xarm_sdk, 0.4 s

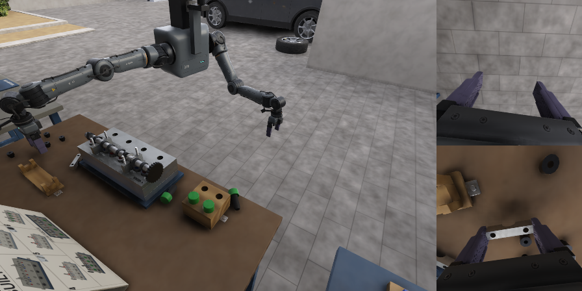R 90 -938 898, 1 0 -100, -99 -11 -1, 79. L 614 183 666, 0 0 -100, 0 100 0, 94. Base. Camera 1196 -1005 1526, -53 59 -61, 74 67 1
right.set_servo_cartesian([90.5, -937.8, 897.7, -179.4, -0.2, -83.9])
right.set_gripper_position(713)
left.set_servo_cartesian([614.0, 183.4, 666.4, 180.0, 0.0, 180.0])
left.set_gripper_position(850)
base.move(0.0, 0.0, 0.0)

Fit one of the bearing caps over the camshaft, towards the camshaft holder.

right.set_servo_cartesian([142.2, -909.4, 940.8, -179.6, -0.3, -68.0])
right.set_gripper_position(627)
left.set_servo_cartesian([614.9, 183.0, 666.9, 180.0, 0.0, 180.0])
base.move(-0.1, 0.2, 0.0)
